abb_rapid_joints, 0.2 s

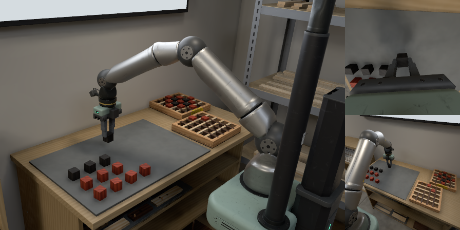R joints -10 49 8 73 -7 58 12, 654 167 894, 0 0 -100, 13 -99 0, 30. Torso joints 499. Camera -338 930 1530, 60 -69 -40, -74 -67 6
MoveAbsJ [-10.3,48.6,8.4,73.4,-7.4,58.4,12.2], vmax, fine, tool0;
g_MoveTo 29.7;
Set_torso [499.2];

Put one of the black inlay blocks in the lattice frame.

MoveAbsJ [-6.8,43.9,8.3,77.6,-6.8,58.8,9.7], vmax, fine, tool0;
g_MoveTo 0.4;
